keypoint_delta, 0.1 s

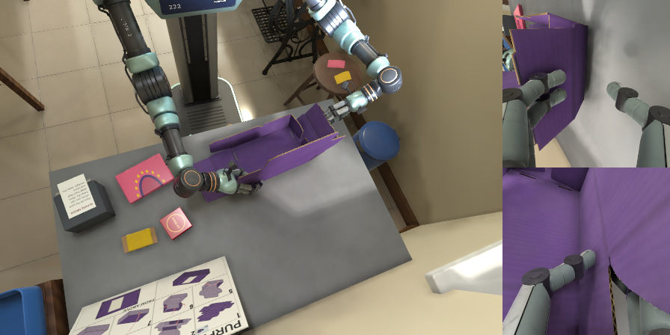R 104 847 254, 87 44 21, 39 -37 -84, 0, tips 0 2 139, 12 21 146, -12 11 145. L 358 816 472, -71 62 -33, 56 78 26, 46, tips 0 32 145, 12 -31 147, -12 -31 147. Base. Camera 895, 10 94 33, 99 -11 0

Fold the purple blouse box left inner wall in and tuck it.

R501513503497503502498504502t500518488i500477491m500478490 L464487481497496499503503501t500500500i500500500m500500500 B500500500
